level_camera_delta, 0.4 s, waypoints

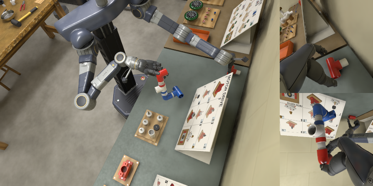R -17 732 499, 64 -45 -62, 67 73 17, 33, tips 14 23 124, 23 67 125, 6 74 125, -10 43 56, -22 42 51. L 421 1016 704, 23 97 -11, -41 -1 -91, 91, tips 15 6 124, 23 -100 126, 7 -100 126, -10 -40 66, -21 -40 59. Base. Camera 1072, -14 87 48, 99 16 0

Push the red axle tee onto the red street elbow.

R500500500500500500485t502530490i499486496m499484495r500499500l501499501 L508532496500500500500t499501501i500501500m500500500r500500500l500500500 B500500500
